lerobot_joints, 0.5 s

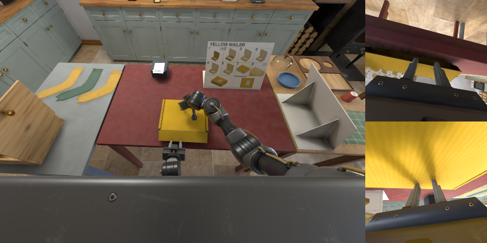R joints 29 1 -34 74 -26 -60 33, 628 -10 81, 52 28 -81, -48 88 -1, 30. L joints -15 -3 -49 99 50 -26 -11, 391 38 33, 82 -4 -58, 5 100 0, 41. Torso joints 876. Base. Head 0 60. Camera 114 0 755, 50 0 -87, 0 -100 0
{"right_j1.pos": 29.4, "right_j2.pos": 1.2, "right_j3.pos": -34.0, "right_j4.pos": 74.4, "right_j5.pos": -25.8, "right_j6.pos": -59.6, "right_j7.pos": 33.4, "right_grip.pos": 27, "left_j1.pos": -15.0, "left_j2.pos": -2.8, "left_j3.pos": -48.5, "left_j4.pos": 99.0, "left_j5.pos": 50.1, "left_j6.pos": -26.4, "left_j7.pos": -11.0, "left_grip.pos": 37, "t1.pos": 875.9, "forward.pos": 0.0, "left.pos": 0.0, "turn_left.pos": 0.0, "pan.pos": 0.0, "tilt.pos": 60.0}

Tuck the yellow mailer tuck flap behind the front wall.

{"right_j1.pos": 29.5, "right_j2.pos": 1.1, "right_j3.pos": -34.1, "right_j4.pos": 73.4, "right_j5.pos": -25.8, "right_j6.pos": -59.4, "right_j7.pos": 33.3, "right_grip.pos": 28, "left_j1.pos": -12.7, "left_j2.pos": -2.9, "left_j3.pos": -47.9, "left_j4.pos": 94.0, "left_j5.pos": 48.1, "left_j6.pos": -21.9, "left_j7.pos": -7.1, "left_grip.pos": 37, "t1.pos": 875.5, "forward.pos": 0.2, "left.pos": 0.0, "turn_left.pos": 0.0, "pan.pos": 0.1, "tilt.pos": 60.0}
